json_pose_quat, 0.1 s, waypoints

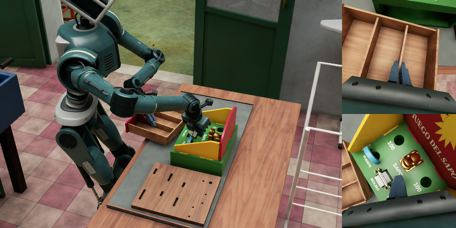R 532 -214 925, 22 30 -93, 81 -58 1, 0. L 315 -54 850, 49 -23 -84, -43 -90 -1, 5. Base. Camera 523 -1678 2034, -7 82 -57, 100 8 0
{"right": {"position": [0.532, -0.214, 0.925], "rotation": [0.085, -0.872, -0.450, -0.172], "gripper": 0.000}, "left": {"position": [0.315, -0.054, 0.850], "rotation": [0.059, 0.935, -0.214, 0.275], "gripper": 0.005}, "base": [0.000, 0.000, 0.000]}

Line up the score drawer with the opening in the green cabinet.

{"right": {"position": [0.532, -0.214, 0.926], "rotation": [0.086, -0.872, -0.450, -0.172], "gripper": 0.001}, "left": {"position": [0.307, -0.101, 0.849], "rotation": [0.057, 0.937, -0.208, 0.276], "gripper": 0.000}}
